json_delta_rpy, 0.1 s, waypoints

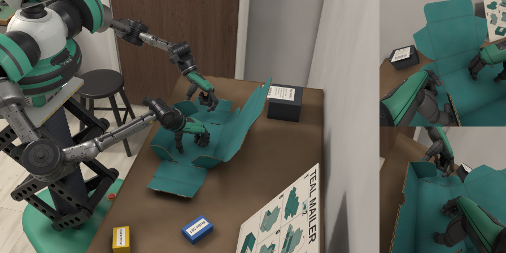R 534 -8 17, 0 0 -100, 51 86 0, 51, tips 15 14 124, 21 80 126, 4 80 125, -12 80 122, -28 82 109. L 516 148 39, 1 -47 -88, -100 -3 0, 32, tips 20 -15 108, 16 -79 109, 6 -43 74, -10 -40 66, -22 -39 60. Base. Camera 870 -900 861, -27 73 -63, 94 33 -2

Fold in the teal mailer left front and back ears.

{"right": {"position": {"x": -0.3, "y": -1.0, "z": -15.3}, "rotation": {"roll": -0.3, "pitch": 0.4, "yaw": -0.2}, "grip": 0.51, "thumb": {"thumb_x": 0.2, "thumb_y": 4.9, "thumb_z": 0.0}, "index": {"index_x": 0.2, "index_y": 2.7, "index_z": 0.2}, "middle": {"middle_x": -0.6, "middle_y": 2.9, "middle_z": 1.0}, "ring": {"ring_x": 0.0, "ring_y": -0.6, "ring_z": -0.1}, "little": {"little_x": 0.0, "little_y": 0.2, "little_z": 0.0}}, "left": {"position": {"x": 15.6, "y": 33.4, "z": -1.8}, "rotation": {"roll": 0.0, "pitch": 0.0, "yaw": -0.8}, "thumb": {"thumb_x": -3.6, "thumb_y": 0.0, "thumb_z": 0.0}, "index": {"index_x": 0.0, "index_y": -0.1, "index_z": 0.0}, "middle": {"middle_x": 0.0, "middle_y": 0.1, "middle_z": 0.0}, "ring": {"ring_x": -0.1, "ring_y": -0.1, "ring_z": -0.9}, "little": {"little_x": 0.2, "little_y": 0.0, "little_z": 0.1}}, "base": {"forward": 0.1, "left": -0.3, "turn_left": 0.0}}
